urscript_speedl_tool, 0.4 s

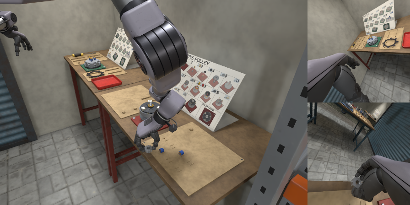R -21 557 600, 6 100 5, -100 7 -4, 26, tips 15 25 124, 22 67 126, 5 66 125, -12 42 56, -28 40 51. L -776 334 1184, 0 100 0, -6 0 -100, 96, tips 15 12 123, 26 -105 124, 5 -106 125, -16 -106 122, -40 -102 103. Base. Camera 594, 0 50 87, 100 0 0

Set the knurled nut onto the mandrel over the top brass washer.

speedl(in_tool([-0.104, -0.015, -0.124, -0.05, 0.03, -0.10]), a=5) # right
rq_move(224) # right
set_thumb([0.000, 0.000, 0.000]) # right
set_index([0.000, 0.000, 0.000]) # right
set_middle([0.000, 0.000, 0.000]) # right
set_ring([0.000, 0.000, 0.000]) # right
set_little([0.000, 0.000, 0.000]) # right
speedl(in_tool([0.000, 0.000, 0.000, 0.00, 0.00, 0.00]), a=5) # left
rq_move(0) # left
set_thumb([0.000, 0.000, 0.000]) # left
set_index([0.000, 0.000, 0.000]) # left
set_middle([0.000, 0.000, 0.000]) # left
set_ring([0.000, 0.000, 0.000]) # left
set_little([0.000, 0.000, 0.000]) # left
set_base([0.000, 0.000, 0.000])
